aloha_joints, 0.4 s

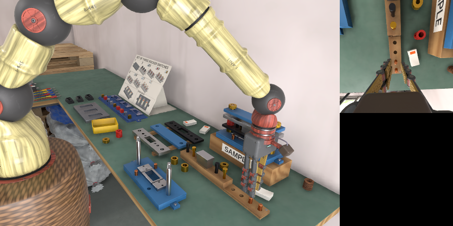R joints 14 34 27 73 0 45 -121, 683 -167 73, 0 0 -100, 96 28 0, 28. Torso joints 303. Base. Camera 248 -696 570, 28 88 -38, 96 -29 2
[0.252, 0.595, 0.466, 1.281, -0.001, 0.792, -2.109, 0.21, 0.303, 0.000, 0.000, 0.000]

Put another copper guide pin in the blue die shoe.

[0.254, 0.624, 0.476, 1.270, -0.001, 0.763, -2.112, 0.21, 0.303, 0.000, 0.000, 0.000]
